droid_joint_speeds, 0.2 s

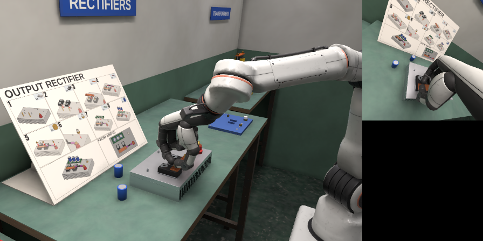R joints -50 0 97 -61 84 54, 489 325 75, 1 1 -100, 94 -34 1, 0, tips 25 53 154, 26 78 157, 9 64 89, -14 61 79, -31 60 72. Torso joints 256. Base. Camera 155 950 476, 43 -83 -36, -87 -48 6

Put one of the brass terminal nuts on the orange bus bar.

[-0.12, 0.57, -0.67, -0.63, 1.44, 0.68, 1.00, 0.000, 0.000, 0.000, 0.000, 0.000, 0.000, 0.000, 0.000, 0.000, 0.000, 0.000, 0.000, 0.000, 0.000, 0.000, 0.000, 0.000, 0.000, 0.00]
